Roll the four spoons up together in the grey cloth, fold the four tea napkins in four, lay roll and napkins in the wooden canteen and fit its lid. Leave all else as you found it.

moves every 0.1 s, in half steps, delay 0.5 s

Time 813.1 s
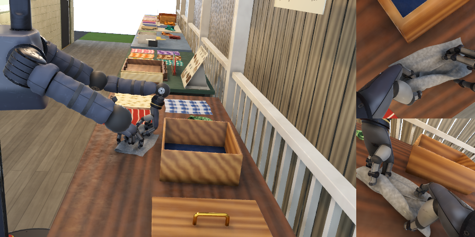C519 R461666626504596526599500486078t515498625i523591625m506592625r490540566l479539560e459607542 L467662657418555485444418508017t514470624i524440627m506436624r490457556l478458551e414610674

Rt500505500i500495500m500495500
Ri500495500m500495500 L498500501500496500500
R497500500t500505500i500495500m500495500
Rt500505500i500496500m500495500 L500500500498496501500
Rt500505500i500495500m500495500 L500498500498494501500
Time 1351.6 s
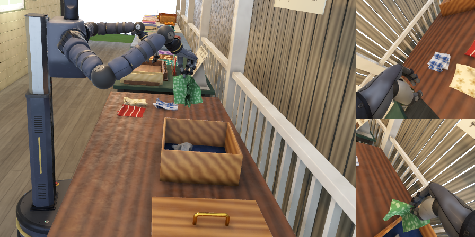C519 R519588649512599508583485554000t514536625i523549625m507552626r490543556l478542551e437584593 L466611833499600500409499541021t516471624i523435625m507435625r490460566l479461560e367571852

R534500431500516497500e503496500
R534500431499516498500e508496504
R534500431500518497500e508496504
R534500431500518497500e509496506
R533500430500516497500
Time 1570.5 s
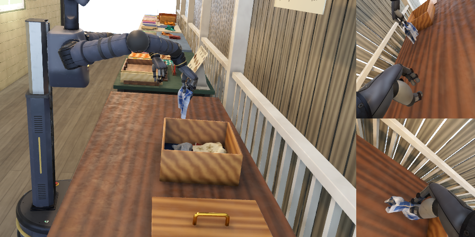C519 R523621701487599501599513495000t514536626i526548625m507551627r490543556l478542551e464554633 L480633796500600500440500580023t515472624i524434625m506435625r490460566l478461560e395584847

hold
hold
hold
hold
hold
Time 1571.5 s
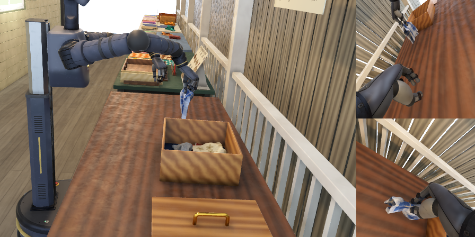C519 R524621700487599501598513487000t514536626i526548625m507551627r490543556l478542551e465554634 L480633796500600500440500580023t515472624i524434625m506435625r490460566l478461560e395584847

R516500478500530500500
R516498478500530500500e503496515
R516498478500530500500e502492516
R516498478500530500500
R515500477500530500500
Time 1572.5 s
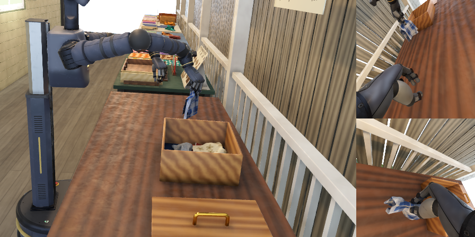C519 R531621691489599508583514446000t514536626i526548625m507551627r490543556l478542551e466553638 L480633796500600500440500580023t515472624i524434625m506435625r490460566l478461560e395585847

R517500473501530502500
R517500473500530500500
R517502473500530500500
R516502471502530499500e506506515
R518502470503530500500
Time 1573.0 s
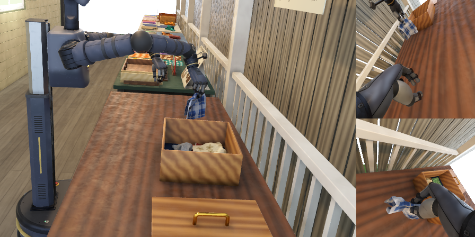C519 R535621685491599511565514425000t514536626i526548625m507551627r490543556l478542551e467556642 L480633796500600500440500580023t515472624i524434625m506435625r490460566l478461560e395585847

R518500467503530500500
R518502463503530500500
R517504458503528500500
R516506454503526500500
R512506452504522502500
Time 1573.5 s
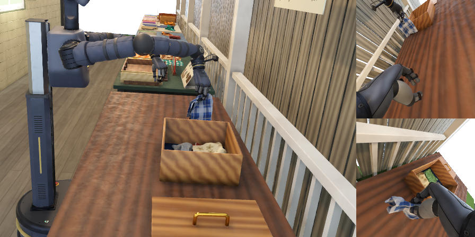C519 R540621677494599514540516410000t514536626i526548625m507551627r490543556l478542551e469558645 L480633796500600500440500580023t515472624i524434625m506435625r490460566l478461560e395585847

R507506455506512501500
R502506459507504500500
R500506463507500500500
R501504470504500499500
R501504477503500500500
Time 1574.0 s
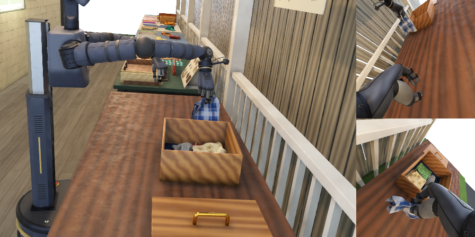C519 R546622667498598518514519403000t514536626i526548625m507551627r490543556l478542551e470563648 L480633796500600500440500580023t515472624i524434625m506435625r490460566l478461560e395585847

R501502484503500500500
R500502493
R499500498
Re500492503
hold
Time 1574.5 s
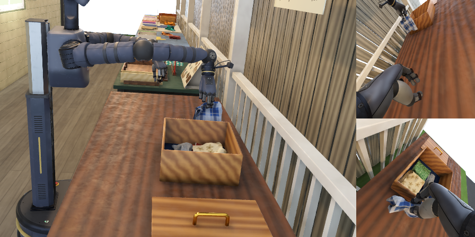C519 R547624656499597524505524403000t514536626i526548625m507551627r490543556l478542551e470565642 L480633796500600500440500580023t515472624i524434625m506435625r490460566l478461560e395585847

hold
hold
hold
hold
hold
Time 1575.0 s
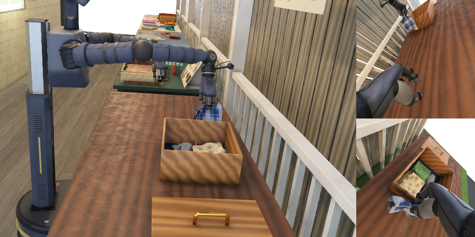C519 R547624653499597526505526404000t514536626i526548625m507551627r490543556l478542551e469565640 L480633796500600500440500580023t515472624i524434625m506435625r490460566l478461560e395584847

hold
hold
hold
hold
hold
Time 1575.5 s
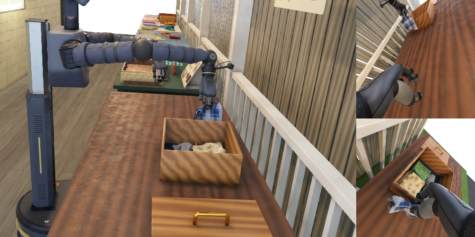C519 R547624653499597526505526404000t514536626i526548625m507551627r490543556l478542551e469564640 L480633796500600500440500580023t515472624i524434625m506435625r490460566l478461560e395584847

hold
hold
hold
R499500498
R500502493
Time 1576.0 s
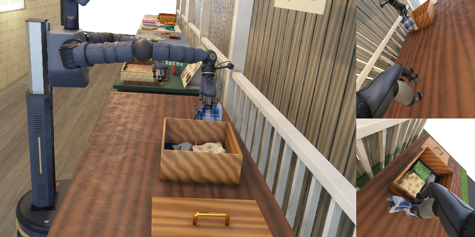C519 R547624653499597526505526403000t514536626i526548625m507551627r490543556l478542551e469564640 L480633796500600500440500580023t515472624i524434625m506435625r490460566l478461560e395584847

R501502487503500500500
R499504481
R499506478503500500500
R501506477503500500500
R500506476503500500500
R500506476503500500500
R500508476503500500500
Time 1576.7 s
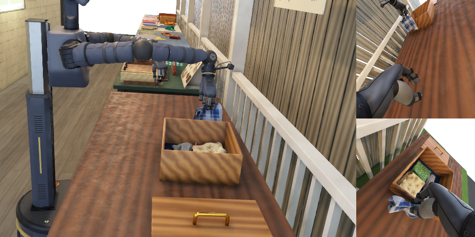C519 R547625652499596526505526404000t514536626i526548625m507551627r490543556l478542551e469565639 L480633796500600500440500580023t515472624i524434625m506435625r490460566l478461560e395584847

R500508476503500500500
R500508476503500500500
R500508476503500500500
R500510476503500500500
R501510477503500500500
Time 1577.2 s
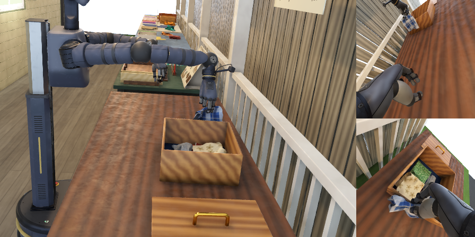C519 R547626646498596529505529404000t514536626i526548625m507551627r490543556l478542551e468566635 L480633796500600500440500580023t515472624i524434625m506435625r490460566l478461560e395584847

R501510477503500500500
R501512477504500499500
R499512478
R499512478503500500500
R499512478
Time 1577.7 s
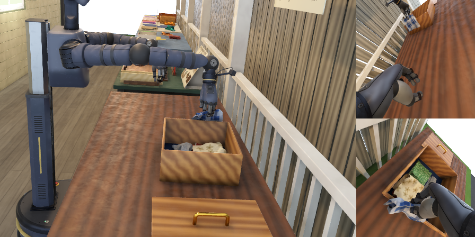C519 R547629639498595531505532405000t514536626i526548625m507551627r490543556l478542551e467568632 L480633796500600500440500580023t515472624i524434625m506435625r490460566l478461560e395584847

R500510480502500499500
R501508484502500499500
R500504493
hold
hold
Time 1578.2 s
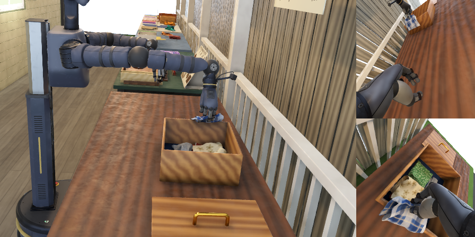C519 R547632633497594535505535406000t514536626i526548625m507551627r490543556l478542551e467570629 L480633796500600500440500580023t515472624i524434625m506435625r490460566l478461560e395584847

hold
hold
hold
hold
R500504497
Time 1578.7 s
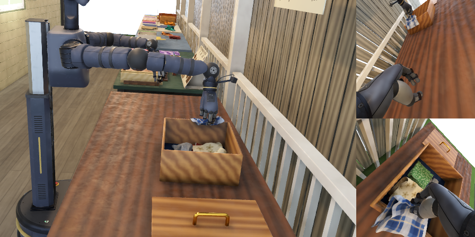C519 R547634629498593536505536407000t514536626i526548625m507551627r490543556l478542551e466572628 L480633796500600500440500580023t515472624i524434625m506435625r490460566l478461560e395584847

R500510493
R502516489
R503518488
R502518489
R502518489
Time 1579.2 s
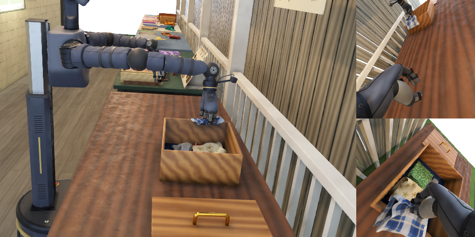C519 R547634629498593536505536407000t514536626i526548625m507551627r490543556l478542551e466572628 L480633796500600500440500580023t515472624i524434625m506435625r490460566l478461560e395584847

R501520487497502500500
R502520489
R503518488
R503518488
R502520489497500500500
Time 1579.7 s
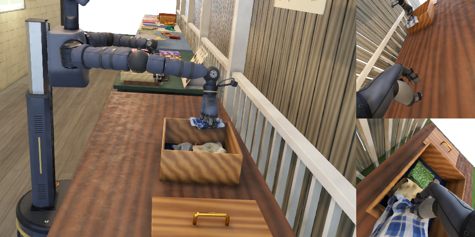C519 R548638627498593536505536407000t514536626i526548625m507551627r490543556l478542551e467574628 L480633796500600500440500580023t515472624i524434625m506435625r490460566l478461560e395584847

R502518489
R502518489497500500500
R502520489
R502520489497500500500
R501518487
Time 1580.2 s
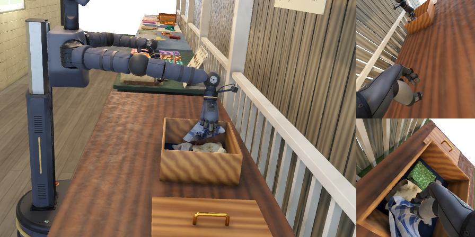C519 R548644623498594535505535406000t514536626i526548625m507551627r490543556l478542551e467578630 L480633796500600500440500580023t515472624i524434625m506435625r490460566l478461560e395584847

R501514484497500500500
R501514484
R501514484497500500500
R502514482497500500500
R500512480497500500500
